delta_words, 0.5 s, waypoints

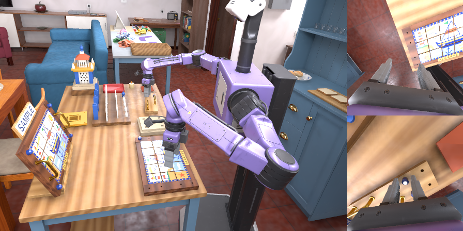R -137 697 1577, 0 100 0, 27 0 96, 31. L 30 541 691, 0 100 0, 29 0 96, 67. Base. Camera 733, 3 48 88, 100 -6 0

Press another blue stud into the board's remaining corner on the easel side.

R down 3 tipaway 0 close 31 L right 0
